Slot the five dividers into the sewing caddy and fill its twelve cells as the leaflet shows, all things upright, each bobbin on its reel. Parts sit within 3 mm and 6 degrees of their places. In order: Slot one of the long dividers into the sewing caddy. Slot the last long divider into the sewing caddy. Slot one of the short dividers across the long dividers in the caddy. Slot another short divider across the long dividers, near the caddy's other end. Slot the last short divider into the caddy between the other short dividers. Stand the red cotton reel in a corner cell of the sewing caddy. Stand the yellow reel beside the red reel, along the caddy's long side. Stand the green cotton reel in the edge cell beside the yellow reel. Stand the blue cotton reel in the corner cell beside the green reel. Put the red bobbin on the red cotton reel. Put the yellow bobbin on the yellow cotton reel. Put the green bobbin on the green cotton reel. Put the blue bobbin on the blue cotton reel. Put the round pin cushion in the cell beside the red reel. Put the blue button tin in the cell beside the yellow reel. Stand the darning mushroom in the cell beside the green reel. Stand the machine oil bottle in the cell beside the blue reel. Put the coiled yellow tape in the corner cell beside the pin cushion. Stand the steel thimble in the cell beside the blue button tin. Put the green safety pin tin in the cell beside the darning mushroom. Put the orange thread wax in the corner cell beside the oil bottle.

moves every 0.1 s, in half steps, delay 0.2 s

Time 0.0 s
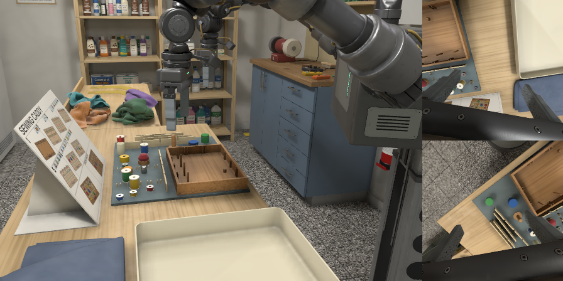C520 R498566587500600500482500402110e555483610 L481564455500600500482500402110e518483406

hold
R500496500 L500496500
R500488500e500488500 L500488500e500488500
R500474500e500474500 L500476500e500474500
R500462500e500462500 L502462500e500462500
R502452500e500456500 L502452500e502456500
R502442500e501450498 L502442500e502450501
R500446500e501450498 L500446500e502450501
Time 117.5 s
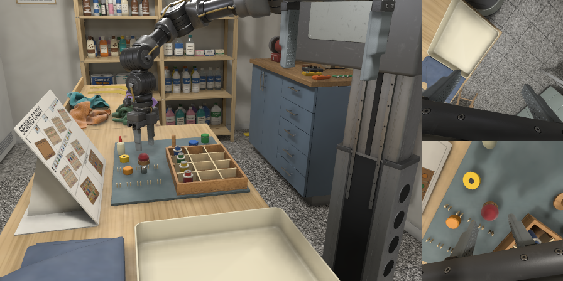C520 R443612537500600500548500588055e472508580 L535520364500600500560500420110e596439358

hold
R500500500
hold
R500506500500502500500
R500518500
R500532498
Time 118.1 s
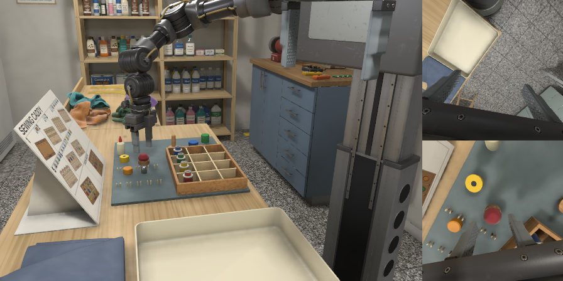C520 R442613537500600500548500588055e471509578 L535520364500600500560500420110e596439358

R500544498e495518479
R500544500
R500534500
R500522502
R502512500
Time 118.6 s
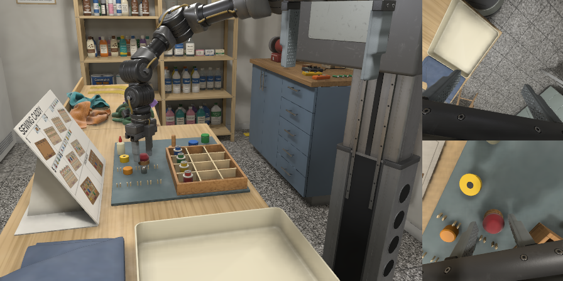C520 R442622537500600500549500587055e470513575 L535520364500600500560500420110e596439358

hold
hold
R500500500500500500460
R500500500500500500460
R500500500500500500460
R500500500500500500460
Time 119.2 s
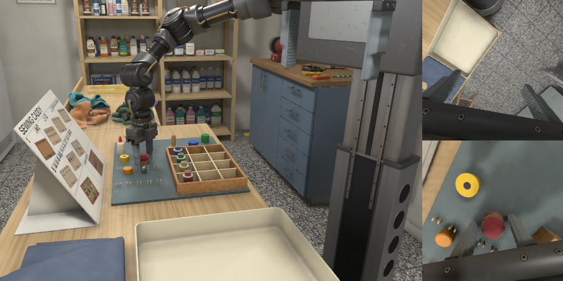C520 R442624537500600500549500587055e471515574 L535520364500600500560500420110e596439358

R500500500500500500463
hold
R500496500
R502482500
R507466496
R524446481
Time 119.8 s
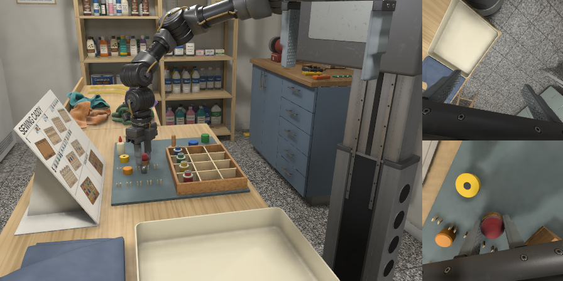C520 R442624537500600500549500587037e470515574 L535520364500600500560500420110e596439358

R545436466
R566440452
R580452442
R586464439
R587472437
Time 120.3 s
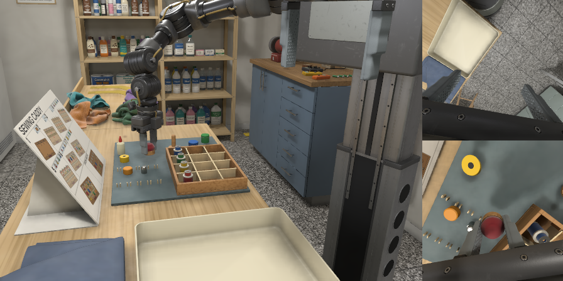C520 R450612531499600500549501587037e471509578 L535520365500600500560500420110e596439358

R589482436
R591488436e481516443
R593494435e480520431
R592498433e477518419
R592508433e479518400
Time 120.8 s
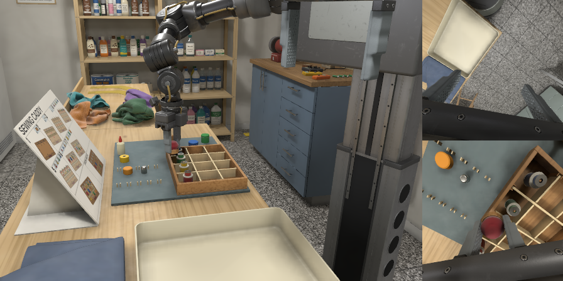C520 R472606515500600500549500587037e468511570 L535520365500600500560500420110e596439358

R589514436e480514390
R577526445e491522399
R561532456e502532419
R541534473
R522530488
